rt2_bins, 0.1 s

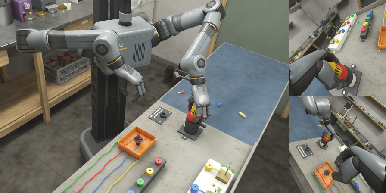R 495 -201 234, 0 0 -100, 71 70 0, 26, tips 17 26 124, 25 68 125, 6 68 124, -15 69 121. L 586 76 102, 0 0 -100, -98 20 1, 51, tips 18 -13 124, 27 -80 124, 6 -82 125, -15 -76 121. Base. Camera 1234 -654 887, -65 46 -60, 51 86 10

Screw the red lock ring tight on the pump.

0 128 128 128 128 128 128 186 128 128 128 128 128 128 128 128 128 128 128 128 128 128 128 128 128 99 158 128 128 128 128 128 128 128 128 128 128 128 128 128 128 128
